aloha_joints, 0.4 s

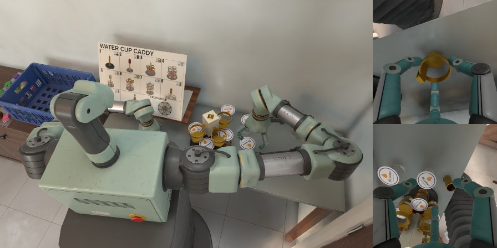R joints 73 83 -82 126 -128 102 38, 336 -410 968, 0 0 -100, -90 44 0, 82, tips 0 -49 146, 42 25 146, -42 24 146. L joints 63 21 -93 112 -152 106 152, 373 42 832, 0 0 -100, -6 100 0, 61, tips 0 39 146, 33 -18 146, -33 -19 146. Torso joints 430. Base. Camera -232 -266 1859, 56 13 -82, 12 -99 -7
[1.101, 0.371, -1.623, 1.955, -2.651, 1.857, 2.647, 0.43, 0.000, 0.039, 0.146, 0.033, -0.018, 0.146, -0.033, -0.019, 0.146, 1.275, 1.452, -1.427, 2.206, -2.241, 1.775, 0.660, 0.58, 0.000, -0.049, 0.146, 0.042, 0.025, 0.146, -0.042, 0.024, 0.146, 0.430, 0.000, 0.000, 0.000]

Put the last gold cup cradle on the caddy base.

[1.275, 0.343, -1.563, 2.062, -2.513, 1.982, 2.567, 0.32, 0.000, 0.027, 0.144, 0.018, -0.011, 0.142, -0.018, -0.010, 0.142, 1.275, 1.453, -1.427, 2.206, -2.241, 1.774, 0.660, 0.58, 0.000, -0.049, 0.146, 0.043, 0.025, 0.146, -0.042, 0.025, 0.146, 0.430, 0.000, 0.000, 0.000]
